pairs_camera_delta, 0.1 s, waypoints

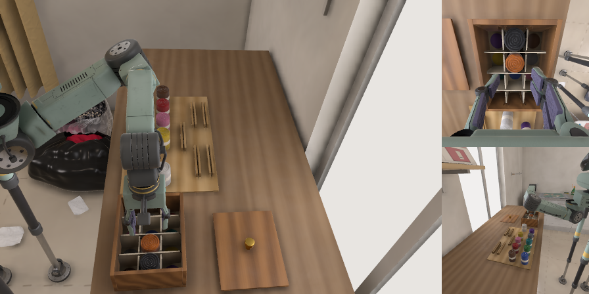R -169 177 868, -8 69 72, -99 2 -13, 60. Base. Camera 887, 8 -69 -72

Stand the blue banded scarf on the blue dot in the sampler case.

position x=-10 y=-41 z=+32 rotation rx=+0.3 ry=+0.0 rz=-0.2 | base forward=+0 left=+0 turn_left=+0.0
